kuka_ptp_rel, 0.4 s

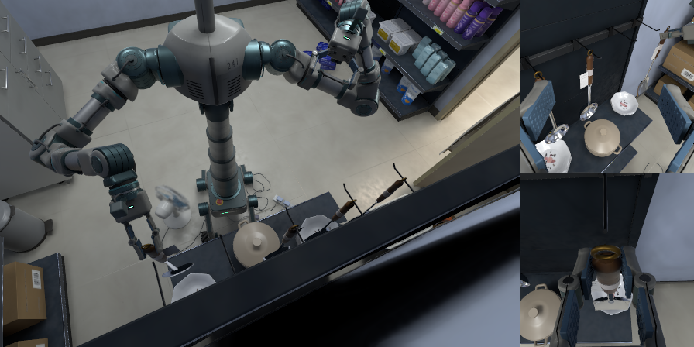R joints 65 49 -46 118 -132 78 41, 586 -206 1315, 80 20 -56, 24 -97 0, 26. L joints 48 58 34 144 -79 96 37, 293 284 1502, 82 -52 -24, -51 -85 8, 96. Torso joints 538. Camera 766 -17 1944, -47 15 -87, 19 98 6

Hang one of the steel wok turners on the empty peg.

R: PTP_REL {A1 -0.30, A2 -1.96, A3 -1.04, A4 -3.25, A5 -1.64, A6 -1.69, A7 -1.16}
R: GRIP(0.1)
